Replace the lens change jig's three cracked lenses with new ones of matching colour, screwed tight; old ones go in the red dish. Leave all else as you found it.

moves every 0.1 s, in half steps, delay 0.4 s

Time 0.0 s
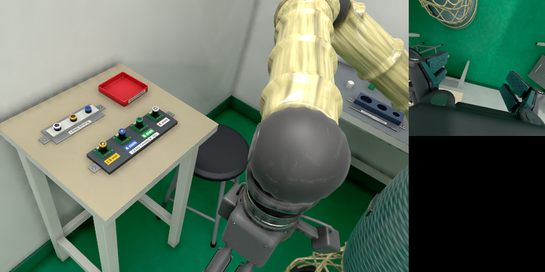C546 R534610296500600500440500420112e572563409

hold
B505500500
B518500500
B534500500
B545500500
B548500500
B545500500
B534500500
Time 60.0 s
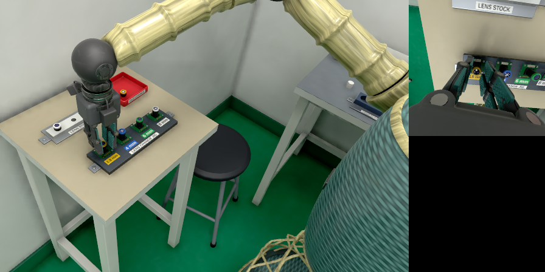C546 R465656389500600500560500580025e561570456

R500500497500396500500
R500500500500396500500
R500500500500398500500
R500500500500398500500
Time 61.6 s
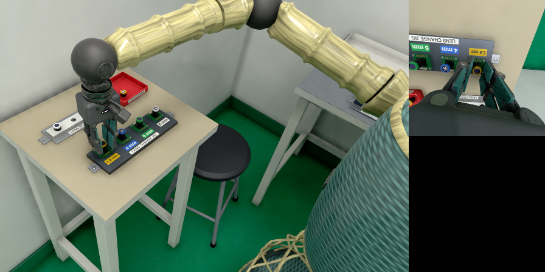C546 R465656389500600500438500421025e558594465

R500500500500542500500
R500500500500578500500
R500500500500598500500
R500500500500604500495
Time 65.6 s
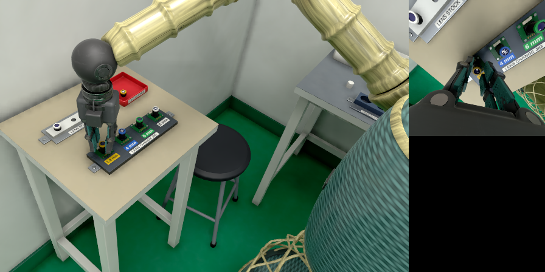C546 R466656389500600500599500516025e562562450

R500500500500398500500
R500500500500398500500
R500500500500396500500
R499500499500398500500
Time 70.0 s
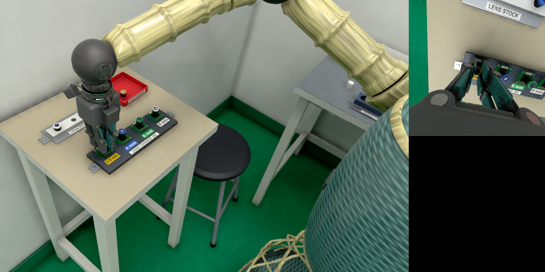C546 R466657389500600500583500556013e561568455

R500500500500562500500
R500500500500562500500
R500500500501558499500
R500500500501536499500
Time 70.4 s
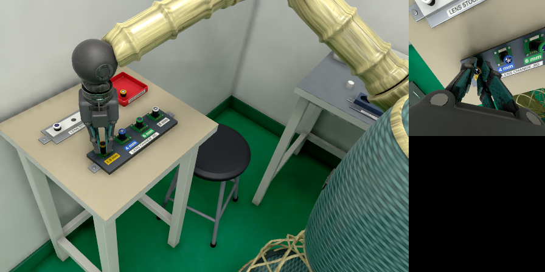C546 R466657389500600500599500513014e562562450

R500500500500514500500
hold
hold
R500500500500518500500
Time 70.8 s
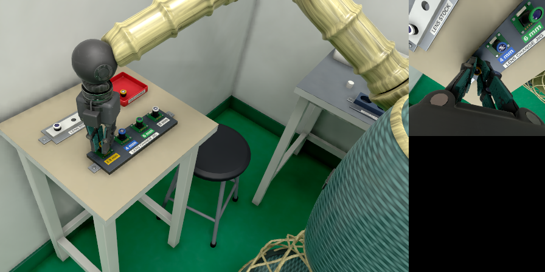C546 R466657389500600500597500477014e562558446

R500500500500534500500
R500500500500540500500
R500500500500538500500
R500500500500524500500
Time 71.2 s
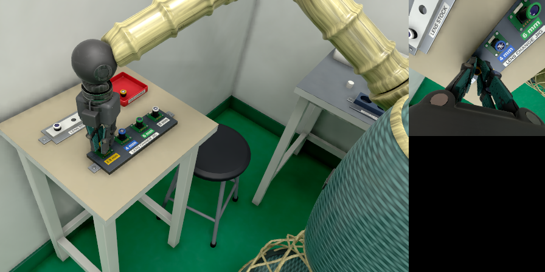C546 R466657389500600500596500471014e562557446

hold
hold
R500500500500502500518
hold
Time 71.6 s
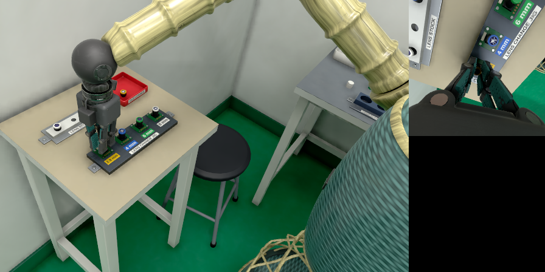C546 R466657389500600500586500449013e563555444

hold
hold
R500498500
R500488500
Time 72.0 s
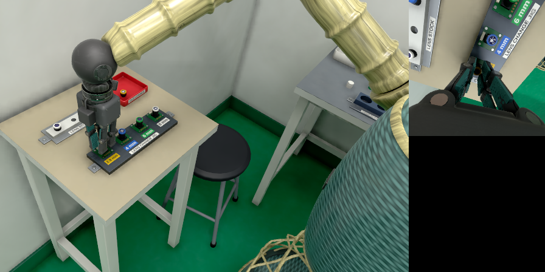C546 R466657389500600500586500449032e563555444

R501476501
R511472514
R524474532
R536486549
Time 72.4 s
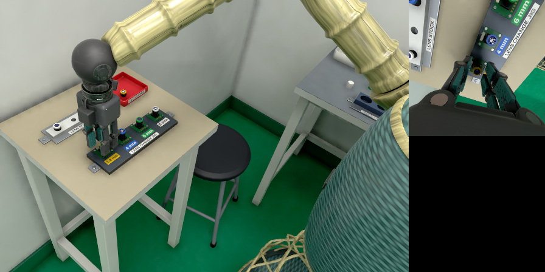C546 R465656389500600500586500448032e563554443

R542500555e537490550
R532516542
R519524527
R507524510
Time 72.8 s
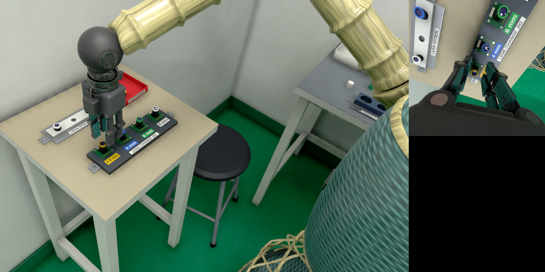C546 R470651395500600500586500448032e569550449

R501520501
hold
R500504500
hold
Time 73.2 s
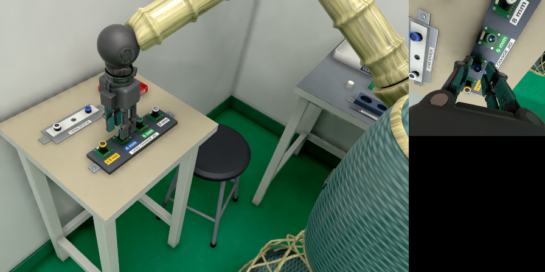C546 R475656401500600499586500448032e572551455

hold
R500500500500500500476
hold
R501500499
hold
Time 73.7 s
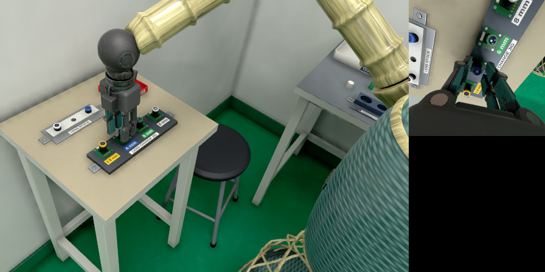C546 R475657401500600500586500448032e572552455

R500500500500496500500
R500500500500472500500
R500498500500442500500
R500498500500418500500
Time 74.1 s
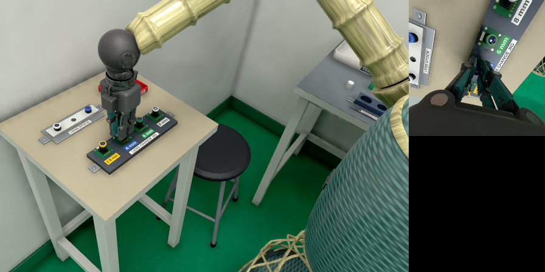C546 R475657401500600500586500448014e572551455

R500498500500402500500
R500498500500398500500
R500498500500396500500
R500498500500396500500
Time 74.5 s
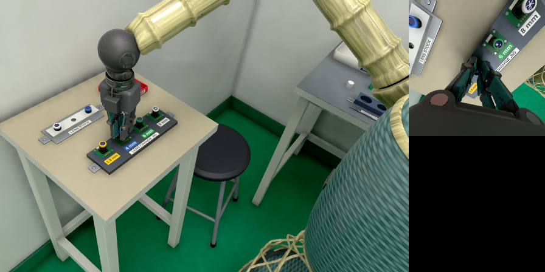C546 R475657401500600500599500484013e571556459

R500498500499396501500
R500498500499396501500
R500498500501396501500
R500498500501396501500
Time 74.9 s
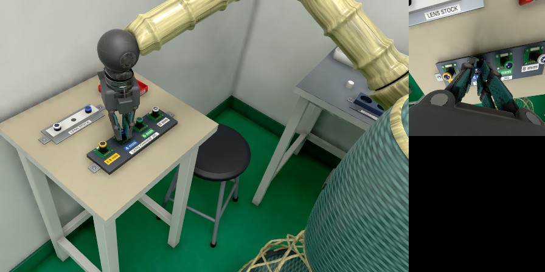C546 R475657401501600500575500566013e570565466

R500498500499396501500
R500498500499396501500
R500498500501394501500
R500498500501396501500
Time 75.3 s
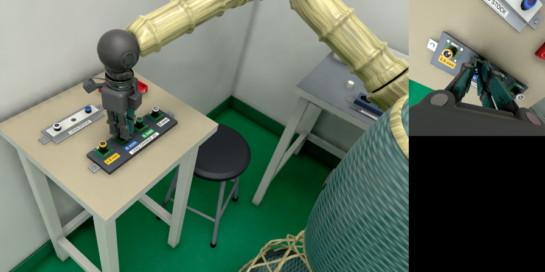C546 R475657401500600500516500599013e570573470

R500498500499396501500
R500498500499394501500
R500498500500396500500
R500498500500396500500
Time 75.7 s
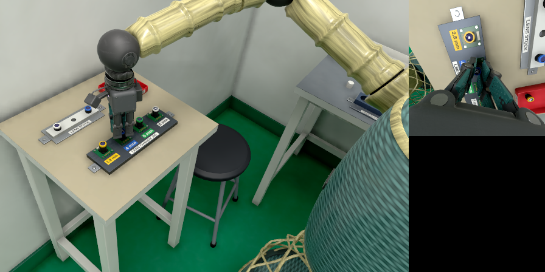C546 R475657401500600500442500581013e569580473

R500498500499396501500
R500498500499396501500e500530511
R500498500500398500500
R500498500500396500500
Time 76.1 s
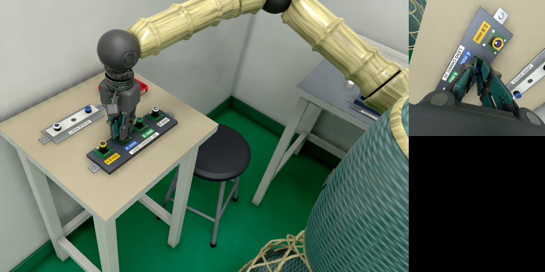C546 R475657401500600500401500516013e568586475

R500498500499396501500
R500498500500396500500
R500498500500396500500
R500498500500396500500e497526506
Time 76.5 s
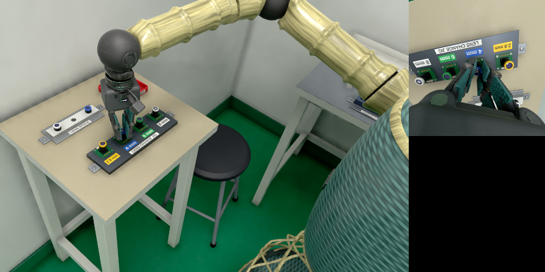C546 R475657401500600500419500441013e568591477

R500498500500398500500
R500498500500410500500
R500498500500430500500
R500498500500460500500
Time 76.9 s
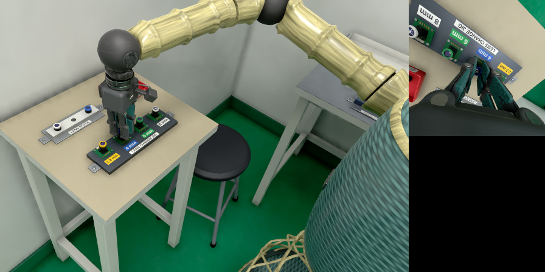C546 R475657401500600500494500400013e568596478

R500498500500486500500
hold
hold
R500498500500530500511
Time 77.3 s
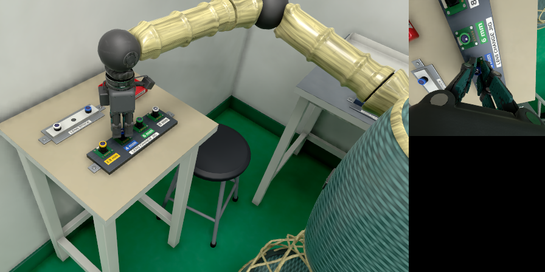C546 R475657401500600500535500406013e567599478

R500498500500560500500
R500498500500584500500
R501500499499598499500
R501500499499602499500e500490497
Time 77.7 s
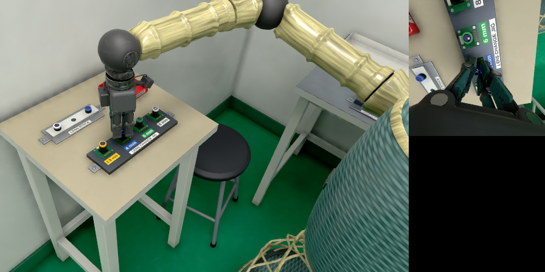C546 R475657401500600500529500404013e567598478

R501500499500604500500
R501500499500604500500
R500498497500604500500
R500500500499606499500
